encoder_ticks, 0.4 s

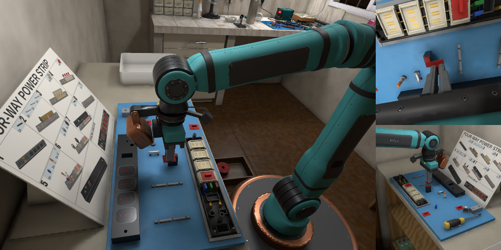R joints -6 -7 110 0 77 -2, 577 57 76, 0 0 -100, -15 99 0, 5. Camera 601 490 514, -12 -78 -61, -99 9 9
1976,1966,3296,2049,2925,2023,5

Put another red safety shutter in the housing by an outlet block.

1956,1866,3392,2048,2935,2063,0
